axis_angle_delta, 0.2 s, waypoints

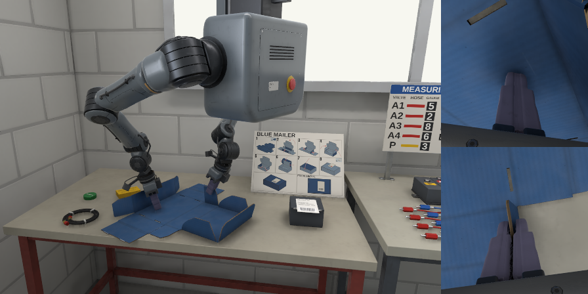R 300 -140 69, 43 4 -90, 8 -100 0, 7. L 439 38 18, -14 -23 -96, 83 -56 2, 0. Base. Camera -551 823 599, 62 -74 -26, -77 -64 0

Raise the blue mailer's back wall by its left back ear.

right position: 0.9 -0.1 0.5; rotation: -0.09 1.00 0.00 8.9; gripper: 0.6
left position: -0.5 0.4 -1.1; rotation: 0.77 0.60 0.21 0.7
base: 0.0 0.0 0.0
